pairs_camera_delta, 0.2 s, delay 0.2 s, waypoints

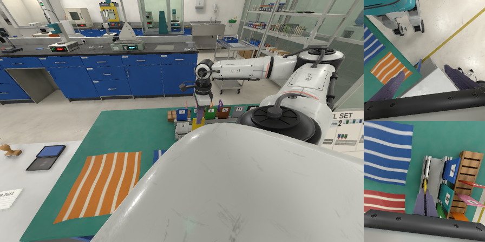R 85 0 648, 0 75 67, -8 -66 74, 3. L -377 210 83, 0 74 67, -47 59 -66, 128. Base. Head -62 42. Camera 550, 0 -74 -67

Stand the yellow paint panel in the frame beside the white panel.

R: position x=-1 y=+7 z=+6 rotation rx=+0.0 ry=+0.0 rz=+0.0 grip=-3 | L: position x=+0 y=+1 z=-1 | base forward=+0 left=+0 turn_left=+0.0 | head pan=+0.1 tilt=+0.0
